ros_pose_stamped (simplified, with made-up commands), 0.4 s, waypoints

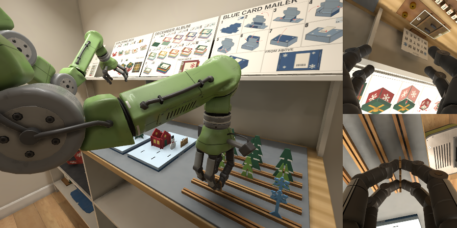R 363 -307 72, 0 2 -100, -96 28 1, 0, tips 19 -5 145, 18 7 146, -18 6 146, -18 -6 146. L 609 424 305, 59 25 -77, -52 84 -12, 85, tips 18 50 147, 18 -51 146, -18 -51 146, -18 51 146. Base. Camera 36 -446 348, 75 61 -27, 62 -78 -5
right_pose: {position: {x: 0.3633, y: -0.3071, z: 0.0716}, orientation: {x: -0.598, y: 0.802, z: 0.010, w: 0.006}}
right_gripper: {position: 0.0000}
right_thumb: {thumb_x: 0.0186, thumb_y: -0.0051, thumb_z: 0.1451}
right_index: {index_x: 0.0184, index_y: 0.0068, index_z: 0.1459}
right_middle: {middle_x: -0.0184, middle_y: 0.0063, middle_z: 0.1457}
right_ring: {ring_x: -0.0184, ring_y: -0.0056, ring_z: 0.1456}
left_pose: {position: {x: 0.6088, y: 0.4239, z: 0.3055}, orientation: {x: -0.276, y: 0.899, z: 0.038, w: 0.337}}
left_gripper: {position: 0.0850}
left_thumb: {thumb_x: 0.0182, thumb_y: 0.0503, thumb_z: 0.1468}
left_index: {index_x: 0.0184, index_y: -0.0508, index_z: 0.1464}
left_middle: {middle_x: -0.0184, middle_y: -0.0508, middle_z: 0.1464}
left_ring: {ring_x: -0.0184, ring_y: 0.0507, ring_z: 0.1464}
base: {forward: 0.0000, left: 0.0000, turn_left: 0.000}

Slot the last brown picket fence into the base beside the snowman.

right_pose: {position: {x: 0.3948, y: -0.2292, z: 0.0757}, orientation: {x: -0.404, y: 0.914, z: 0.029, w: 0.013}}
right_thumb: {thumb_x: 0.0185, thumb_y: 0.0233, thumb_z: 0.1247}
right_index: {index_x: 0.0184, index_y: -0.0362, index_z: 0.1119}
right_middle: {middle_x: -0.0184, middle_y: -0.0352, middle_z: 0.1122}
right_ring: {ring_x: -0.0184, ring_y: 0.0359, ring_z: 0.1122}
left_pose: {position: {x: 0.6088, y: 0.4237, z: 0.3055}, orientation: {x: -0.277, y: 0.899, z: 0.038, w: 0.337}}
left_gripper: {position: 0.0845}
left_thumb: {thumb_x: 0.0180, thumb_y: 0.0495, thumb_z: 0.1465}
left_index: {index_x: 0.0184, index_y: -0.0507, index_z: 0.1461}
left_middle: {middle_x: -0.0184, middle_y: -0.0507, middle_z: 0.1461}
left_ring: {ring_x: -0.0184, ring_y: 0.0507, ring_z: 0.1461}
